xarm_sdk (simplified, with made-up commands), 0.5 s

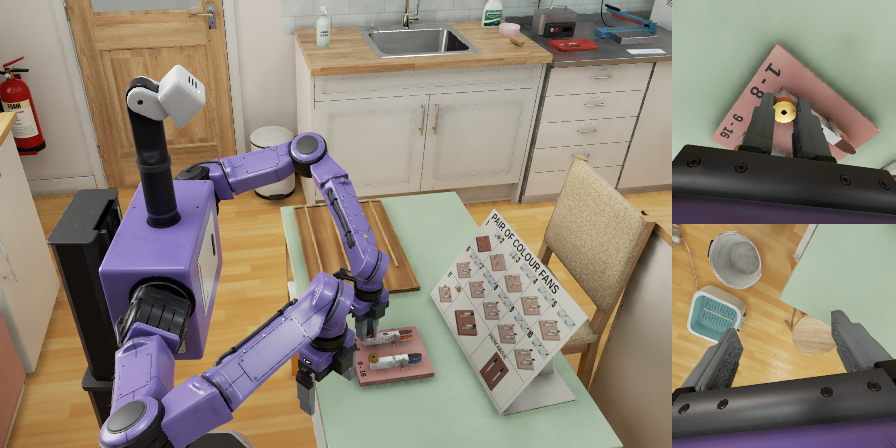R 384 -317 1052, 0 0 -100, 68 74 0, 94. L 484 25 856, 0 0 -100, 80 60 0, 23. Base. Camera 372 -1056 1910, 3 83 -56, 100 -3 1
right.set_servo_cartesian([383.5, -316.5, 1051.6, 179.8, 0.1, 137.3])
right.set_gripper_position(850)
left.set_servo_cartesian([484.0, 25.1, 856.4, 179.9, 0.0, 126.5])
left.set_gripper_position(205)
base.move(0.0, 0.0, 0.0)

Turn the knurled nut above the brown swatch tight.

right.set_servo_cartesian([383.0, -316.6, 1051.9, 179.8, 0.1, 137.3])
left.set_servo_cartesian([483.9, 25.9, 856.2, 179.9, -0.1, 60.8])
left.set_gripper_position(155)
base.move(0.1, -0.1, 0.0)
